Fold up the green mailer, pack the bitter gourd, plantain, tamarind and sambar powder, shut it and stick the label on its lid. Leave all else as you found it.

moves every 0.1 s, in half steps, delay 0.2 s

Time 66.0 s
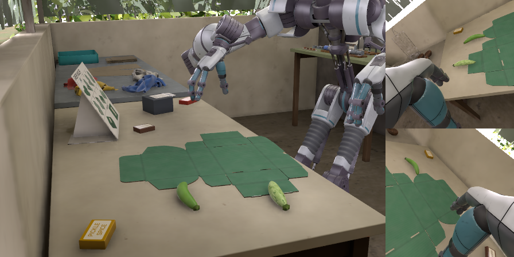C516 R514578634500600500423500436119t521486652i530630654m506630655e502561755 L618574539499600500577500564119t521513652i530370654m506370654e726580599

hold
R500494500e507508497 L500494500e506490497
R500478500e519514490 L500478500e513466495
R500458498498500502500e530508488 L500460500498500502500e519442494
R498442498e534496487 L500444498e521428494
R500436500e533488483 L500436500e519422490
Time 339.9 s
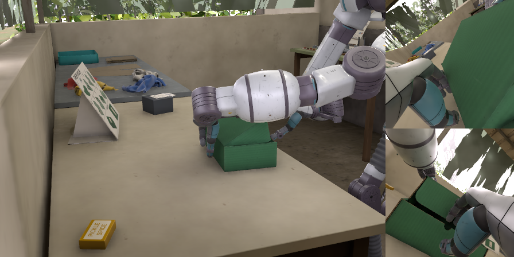C516 R562605603428568487433427488044t522526653i530590655m506592655e625598729 L509611588498596526507527404043t522474653i530410655m506410654e616548546

hold
R498500500500500498500
Rm500499500
hold
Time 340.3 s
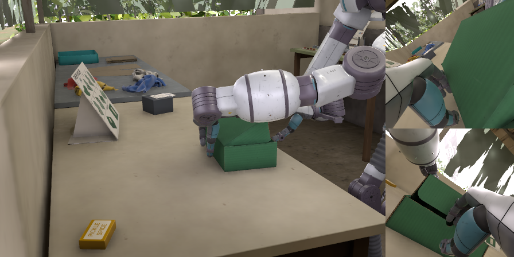C516 R563607603430570487431429487044t522526653i530590655m506591655e626598728 L509611588498596526507527404043t522474653i530410655m506410654e616548546

L500482498i500501499
L498452498
L508430498498500509500e527488448
L526432499493496518500
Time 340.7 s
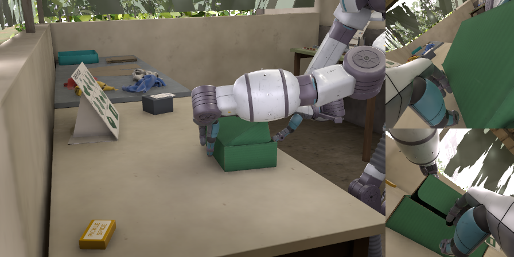C516 R563607603430570487431429487043t522526653i530590655m506590655e626598729 L509609588498596526507526404043t522474653i530411654m506410654e617547546

Rm500500499 L547444499491494526500
L560450503492492532500
L570454505493492536500
L577456508493492536500
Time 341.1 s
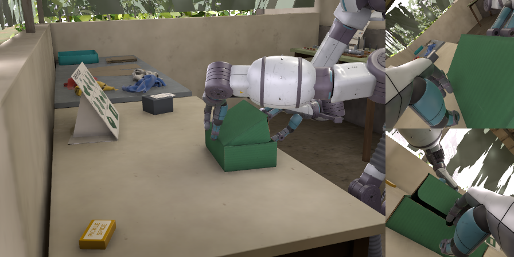C516 R563607603430570487431429487043t522526653i530590655m506590654e626598729 L515596588484597520507521403043t522474653i530411654m506410654e627548532

L565474508493494530500e590512436
L542500508497496517500
Rm501500501 L520520508502500508500
L510520508501502506500
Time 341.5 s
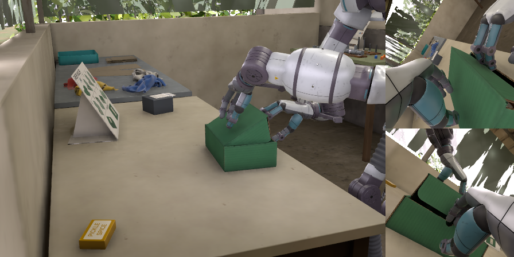C516 R563607603430570487431429488043t522526653i530590655m506590654e626598729 L528588589462591513508517402043t522474653i530411654m506410654e648551515

L510518510499502506500i500499501
Ri500501500m500501501 L510518510499500506500i500498501
Rm500502501 L510516510500500508500i500497501
L510518510500500508500
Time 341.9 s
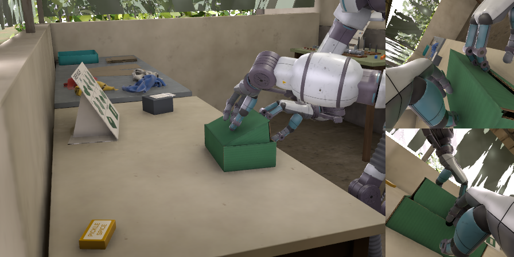C516 R563607603430570487431429488042t522526653i530589655m506588654e626598729 L530591590457589513507517402043t520475653i530412654m506410654e653554513

L508518509t503499500i501496501
Rm500502500 Lt505498500
L501512504500502500500
Rm499503500 Lt506497501i502495501
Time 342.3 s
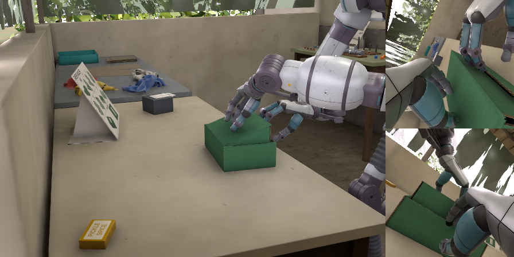C516 R563607603430570487431428488043t522526653i530590655m506589655e626598729 L531592591452587512506517402044t518476653i529412654m506410654e657556512

Lt507497501
Li502495501
Rm500503501 L501516506500500498500t507496500
L503520507500500500500t508496500i501496501
R504496501m500504501 L506526509499500504500
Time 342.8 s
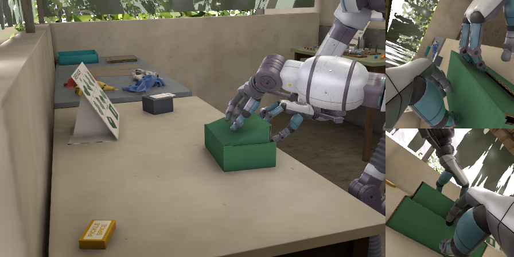C516 R563607603430570487431428488043t522526653i530590655m506589654e626598729 L531592591451587512506517402044t519475654i530410655m506410654e657556512

R517488505 L509530513499500506500
R536472507e509502506 L509532513500500508500t509495499i501497500
R555458512e514502508 L507528513500500508500t509496499i500500499
R563446519m500499500e516502509 L505520507500500510500i499503499
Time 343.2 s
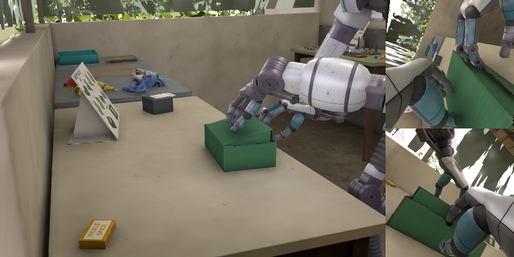C516 R565606603430570487431429488043t522526653i530590655m506590655e627599729 L532594592448585511506516401045t519475654i531407656m506410654e659557512

R556440526m500498499e515502513 L507520507500500508500
R532446530502496498500e499494527 L505520505t504499500
R504464532501488496500m500498500 Lt505500500i500501500
R486478531503484495500m500499500 L505498495503500495500t506500501
